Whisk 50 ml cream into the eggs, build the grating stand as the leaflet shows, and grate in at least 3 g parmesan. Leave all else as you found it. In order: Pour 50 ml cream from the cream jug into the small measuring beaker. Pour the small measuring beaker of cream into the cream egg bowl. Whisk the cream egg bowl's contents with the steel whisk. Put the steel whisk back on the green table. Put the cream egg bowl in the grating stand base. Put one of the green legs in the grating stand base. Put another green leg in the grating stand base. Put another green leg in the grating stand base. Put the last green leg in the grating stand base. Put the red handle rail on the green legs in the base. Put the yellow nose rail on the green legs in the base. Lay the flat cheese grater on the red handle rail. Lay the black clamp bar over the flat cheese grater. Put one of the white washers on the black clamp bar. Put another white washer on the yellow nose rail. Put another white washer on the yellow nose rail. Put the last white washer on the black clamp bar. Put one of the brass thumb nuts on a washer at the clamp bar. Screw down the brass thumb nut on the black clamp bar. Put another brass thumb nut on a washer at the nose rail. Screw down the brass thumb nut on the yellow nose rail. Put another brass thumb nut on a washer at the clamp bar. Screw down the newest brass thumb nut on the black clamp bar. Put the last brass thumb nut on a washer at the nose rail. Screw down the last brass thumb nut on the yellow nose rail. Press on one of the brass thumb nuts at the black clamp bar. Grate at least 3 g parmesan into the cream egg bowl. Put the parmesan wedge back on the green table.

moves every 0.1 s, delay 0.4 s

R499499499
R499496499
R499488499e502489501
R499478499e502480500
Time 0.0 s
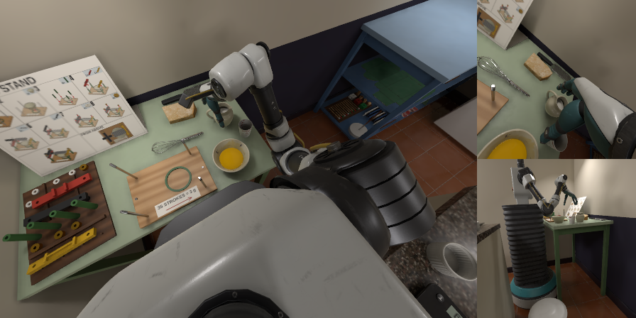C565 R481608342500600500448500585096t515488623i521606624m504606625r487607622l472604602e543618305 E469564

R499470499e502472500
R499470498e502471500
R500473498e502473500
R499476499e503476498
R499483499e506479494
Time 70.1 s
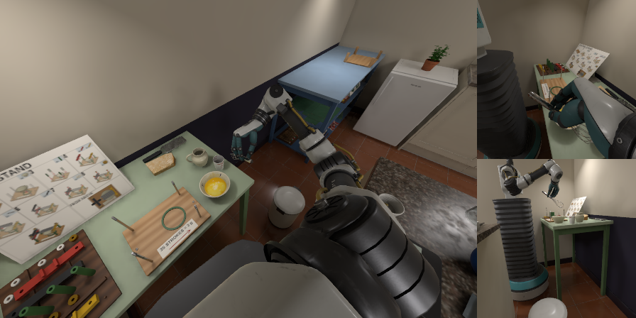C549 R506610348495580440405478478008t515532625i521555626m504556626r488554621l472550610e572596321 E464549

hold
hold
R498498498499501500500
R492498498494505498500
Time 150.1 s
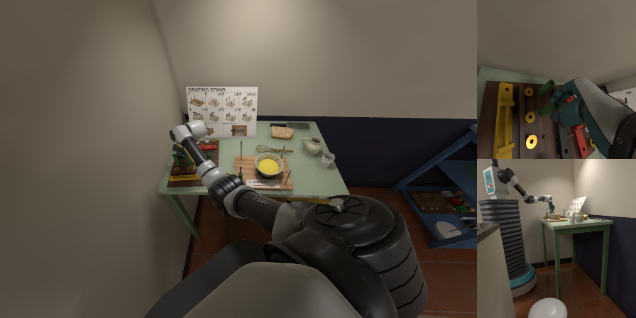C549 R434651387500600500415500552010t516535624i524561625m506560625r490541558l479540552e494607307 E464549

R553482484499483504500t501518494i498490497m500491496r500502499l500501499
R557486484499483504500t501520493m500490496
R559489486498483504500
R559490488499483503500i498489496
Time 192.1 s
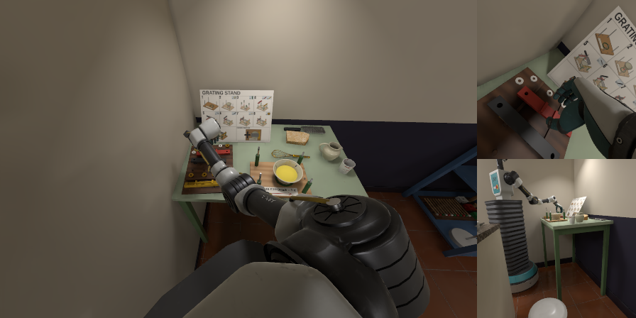C549 R462654406500600499482501598041t515519624i521575625m504574625r488576622l472578609e503611310 E464549

hold
R501508498
R501516498
R501520498
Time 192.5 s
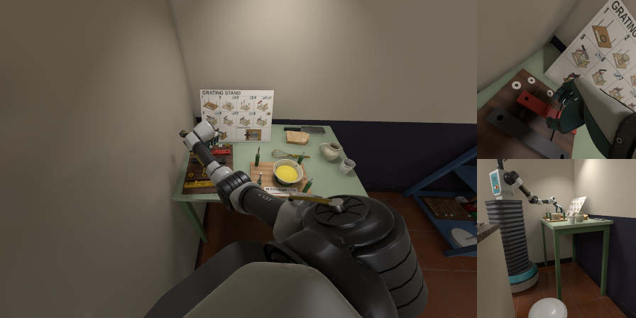C549 R461656407500600499493501600041t515519624i521575625m504574625r488576622l472578609e499608311 E464549

R500516499
R500513498
R500511498
R500506498
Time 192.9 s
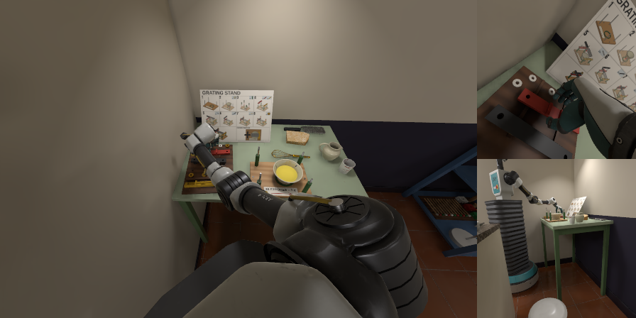C549 R461661407501600499493501600041t515519624i521575625m504574625r488576622l472578609e499608311 E464549

hold
hold
Rt500505500i500496500m500496500r500495500l500496500
hold
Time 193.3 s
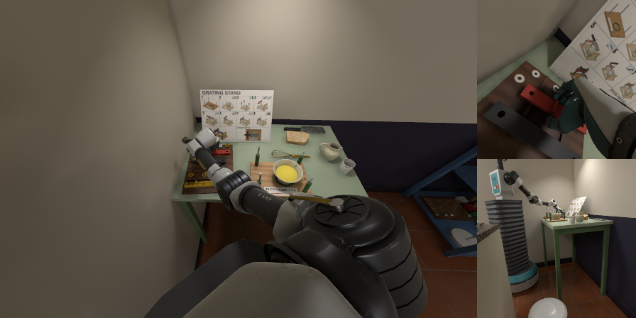C549 R461666407500600499493501600041t515519624i521575625m504574625r488576622l472578609e499607311 E464549

Rt500505500i500496500m500496500r500495500l500496500
Rt500504500i500496500m500496500r500495500l500495500
Rt500504500i500496500m500496500r500495500l500495500
Rt500504500i500496500m500496500r500495500l500495500
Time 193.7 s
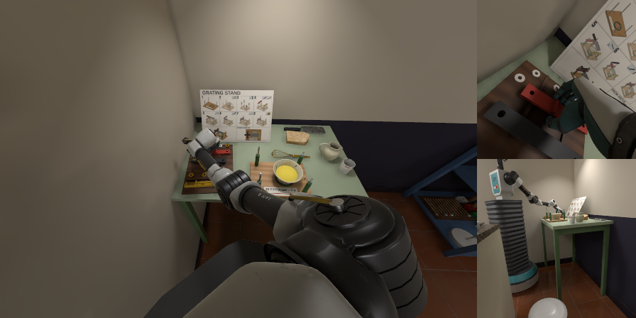C549 R461666407501600499493501600037t515521624i521573625m504573625r488573622l472576609e499607311 E464549

Rt500499500i500496500m500496500r500494500l500495500
Rt500502499i500501500m500501500r500499500
Rt500513497i500496499m500499499r500498499
Rt501525492i500491497m500496498r500497499
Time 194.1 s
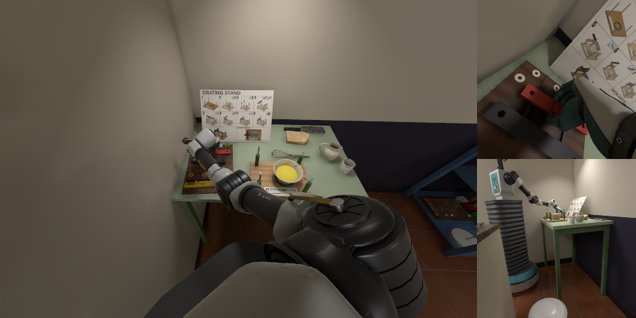C549 R461666407500600499493501600028t515525625i521568625m504568625r488568622l472570609e499607311 E464549

Rt502529490i499486496m500493498
Rt501527491i499485496r500496499
Rm500492497r501495498l501499500
Rt501525491i500484495
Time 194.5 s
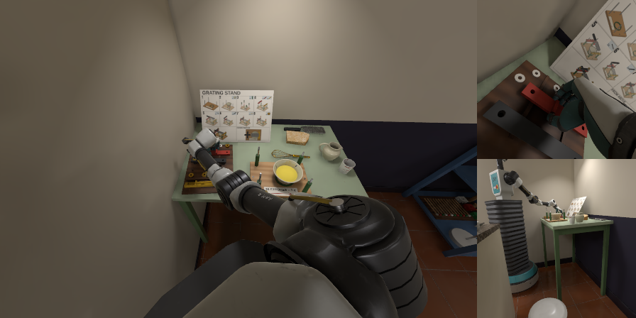C549 R461666407500600499493501600025t516527624i521568625m504567625r487566622l472566609e499607311 E464549

hold
Rr500496499
R500493499
R500483499
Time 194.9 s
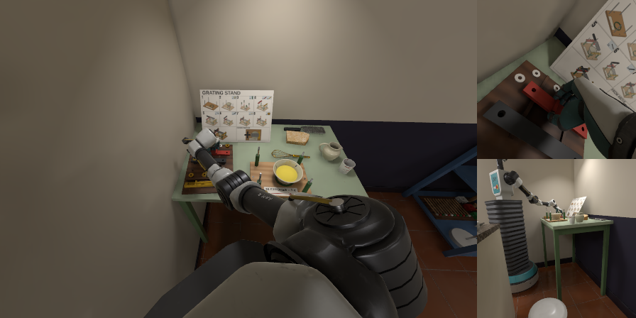C549 R461666407500600499493501600024t516528624i520568625m504567625r487565622l472565609e499607311 E464549

R501475496500497500500t499526491m501493498
R504473491500491500500
R508476483500485500500
R512478476500481500500
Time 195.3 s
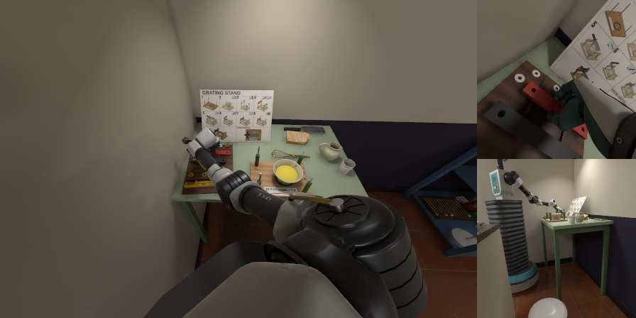C549 R461665407500600499493501600024t517528624i521568625m504567625r487565622l473565609e499607311 E464549

R515480469500480500500
R517481465500479500500
R518482464500479500500
R518483464500479500500
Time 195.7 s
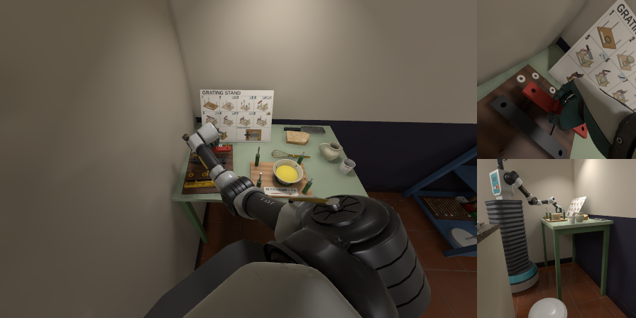C549 R464656402501600499478501597024t516528624i521568625m504567625r487565622l473565609e504614307 E464549

R518484464500479500500
R517485465499479500500
R515487468499479500500
R513489474499479500500
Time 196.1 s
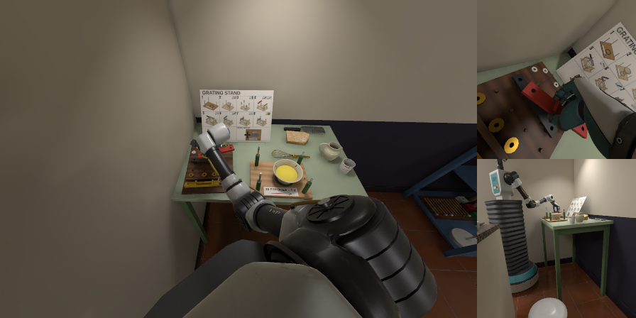C549 R470649389501600500453500588024t516528624i521568625m504567625r487565622l473565609e514623299 E464549

R509492482499483500500
R504495490
hold
hold
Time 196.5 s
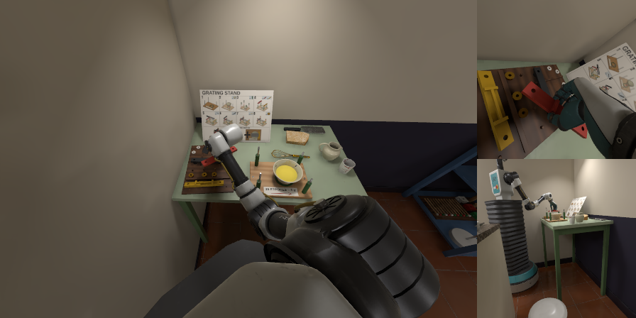C549 R476645378501600500431500572024t516528624i521568625m504567625r487565622l473565609e526627296 E464549

R499498499500500500500
R500498499t498526491r501495498
B500495500
B499485500
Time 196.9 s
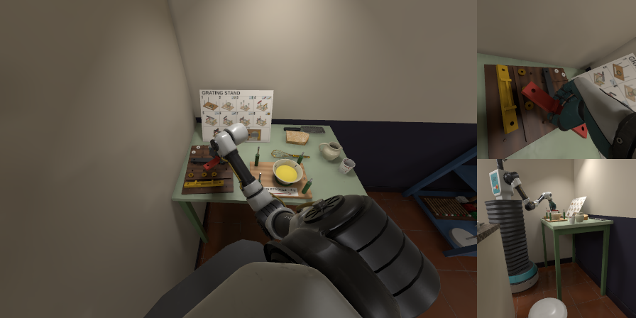C549 R477644376501600500425501566024t516528624i521568625m504567625r487565622l473565609e529627296 E464549

B498473499
B498464499
B498457499
B498454499
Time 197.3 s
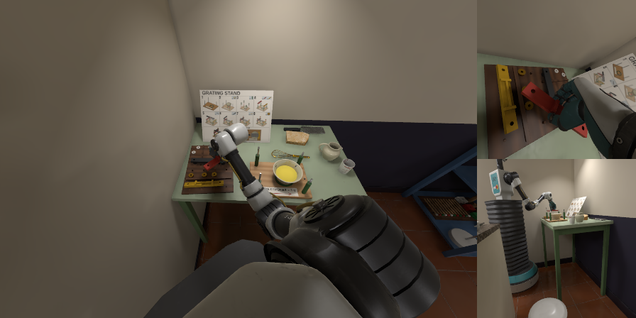C549 R478644376501600500425501566024t515528624i521567625m504567625r488566622l473565609e529627297 E464549

B497454498
B497457498
B498464499
B499471500
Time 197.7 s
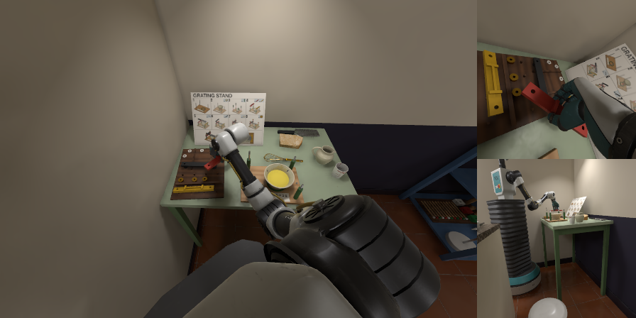C549 R477644376501600500425501566024t515528624i521567625m504567625r488566622l473565609e529627297 E464549

B499482500
hold
hold
hold
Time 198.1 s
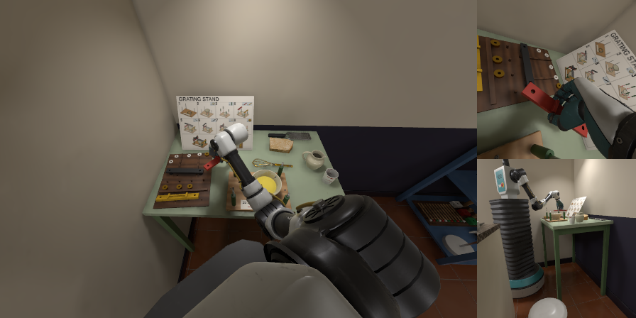C549 R476644375500600500425501566024t515528624i521567625m504567625r488566622l473565609e526627295 E464549

hold
hold
hold
hold
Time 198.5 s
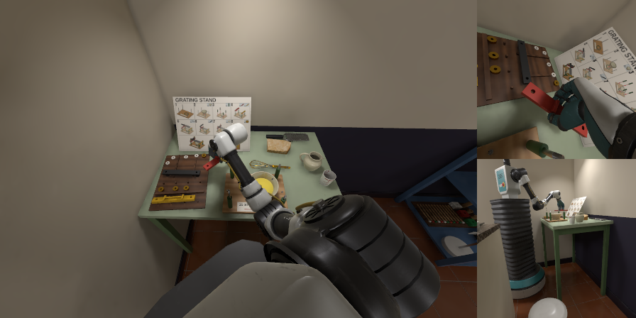C549 R476644375501600500425501566024t515528624i521567625m504567625r488566622l473565609e528628296 E464549

hold
hold
hold
hold
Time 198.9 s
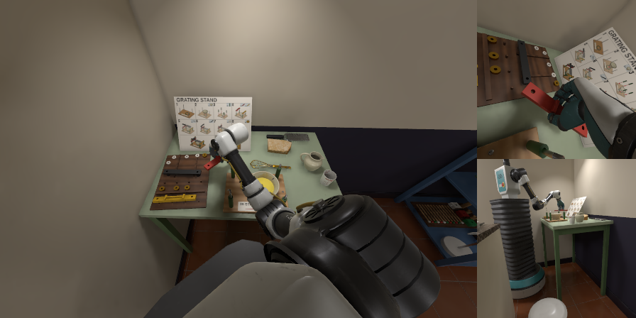C549 R477644376501600500425501566024t515528624i521567625m504567625r488566622l473565609e529627297 E464549

R500497498500499500500
R503491493500493501500
R506484486499487502500
R510476477499482502500t500526491i500486496r500496499
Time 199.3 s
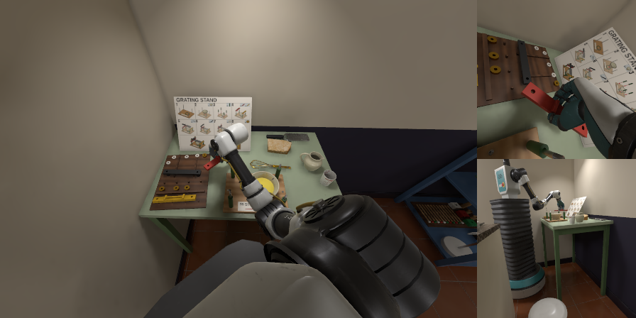C549 R477644376501600500425501566024t515528624i521567625m504567625r488566622l473565609e529627297 E464549

R513472471499482502500
R515469467500481502500
R517470465500481502500
R518473464500481501500
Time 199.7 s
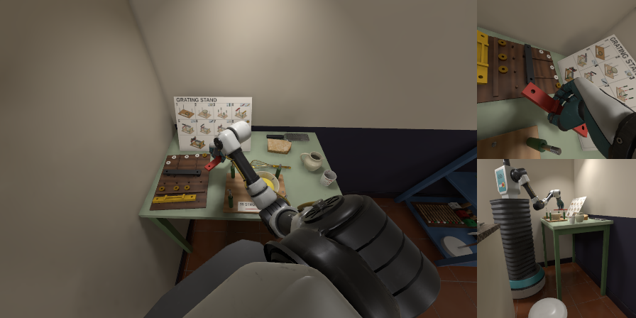C549 R479641373499600499419500558024t515528624i521567625m504567625r488566622l473565609e532627297 E464549

R519477464500481500500
R518483465501481499500
R517490467501481498500
R513502474501483498500
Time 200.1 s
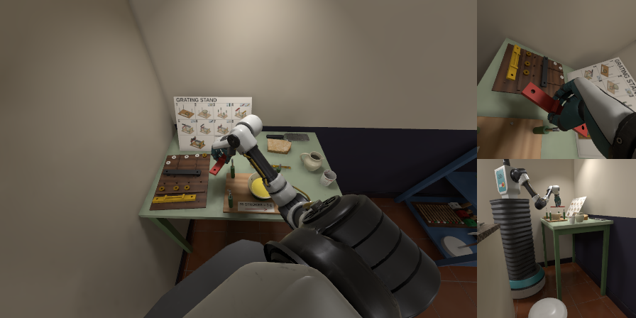C549 R484631361497600499407498537024t515528624i521567625m504567625r487566622l473565609e548624301 E464549

R509511482500486499500
R504511490500492499500
hold
R498500499500499500500
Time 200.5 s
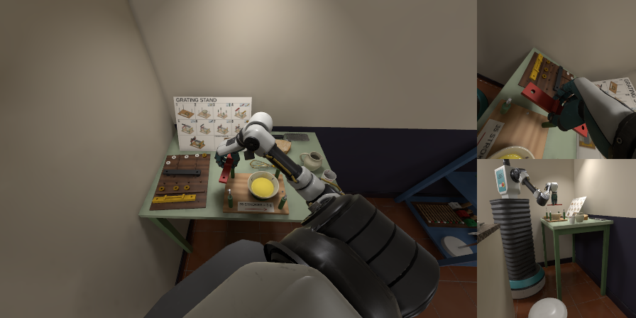C549 R492626348500600501401500510024t515528624i521567625m504567625r487566622l473565609e572613304 E464549

hold
hold
hold
hold
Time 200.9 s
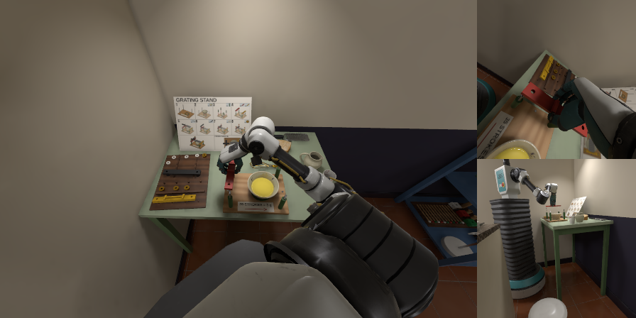C549 R493629345500600501400500503024t515528624i521567625m504567625r487566622l473565609e575612302 E464549

hold
R498499500
hold
hold
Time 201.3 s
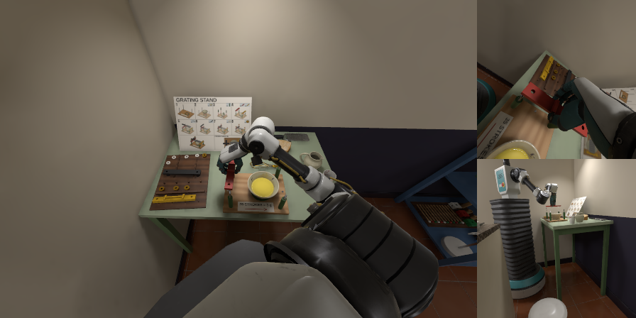C549 R493629345500600500400500503024t515528624i521567625m504567625r487566622l473565609e575612302 E464549

hold
hold
R499499497500499499500
R499500495500498499500
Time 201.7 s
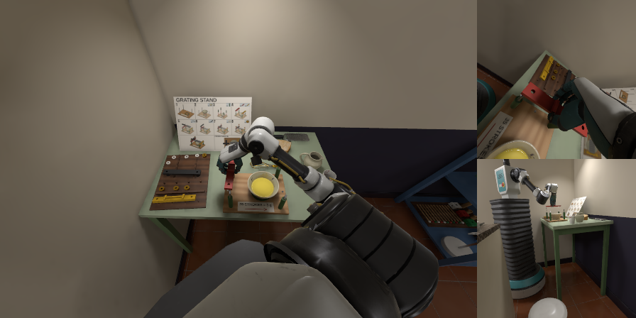C549 R493629346500600500400500503024t515528624i521567625m504567625r487566622l473565609e575612302 E464549

R498500493500497499500
R498501493500497499500
R498501493500497499500
R498502494500497499500
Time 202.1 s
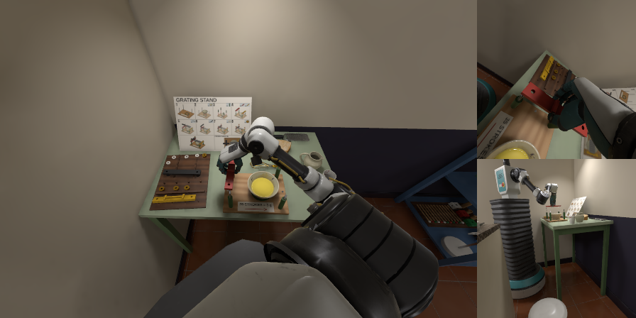C549 R493629345501600500400501502024t515528624i521567625m504567625r487566622l473565609e574612302 E464549

R499504496
R499505498
R499505499t501526491r501495498
R498503499
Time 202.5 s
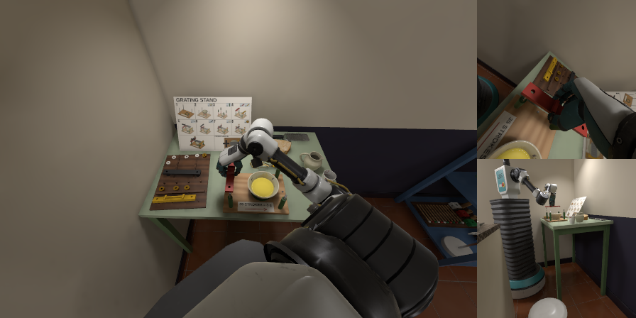C549 R493630343502600500400502498024t515528624i521567625m504567625r487566622l473565609e573614301 E464549

hold
hold
hold
hold
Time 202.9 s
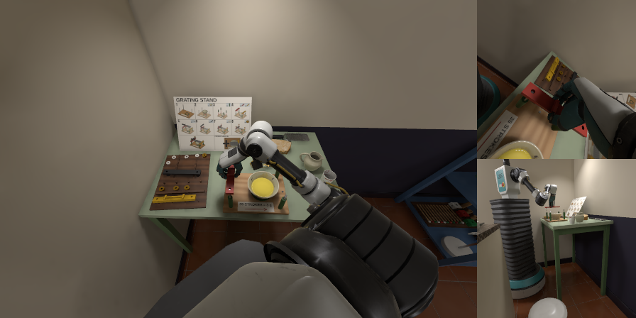C549 R493633342502600500400502497024t515528624i521567625m504567625r488566621l473565609e572615300 E464549

R499501500
R499503500
R499505499
R499505499
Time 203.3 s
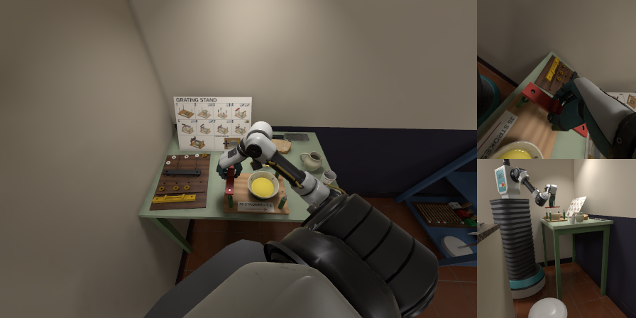C549 R493633342502600500400502497024t515528624i521567625m504567625r488566621l473565609e572616300 E464549

R499506499
R498506499
R498505499
R499505499
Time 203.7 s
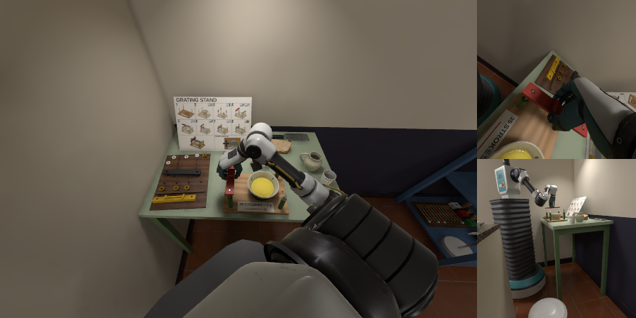C549 R493634343502600500400502497024t516528624i521567625m504567625r488566621l473565609e572616299 E464549

R499505499r501496499
R499499500
R499498500
hold
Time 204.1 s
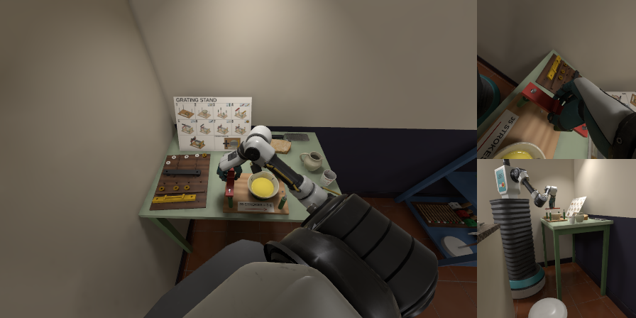C549 R493637343502600501400502497024t516528624i521567625m504567625r488566621l473565609e571618297 E464549

hold
hold
hold
R499499500
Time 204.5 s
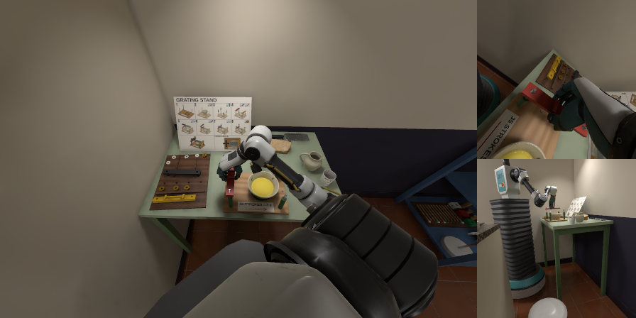C549 R493637343502600500400502497024t516528624i521567625m504567625r488566622l473565609e571618297 E464549

hold
R498500500
hold
R498499498
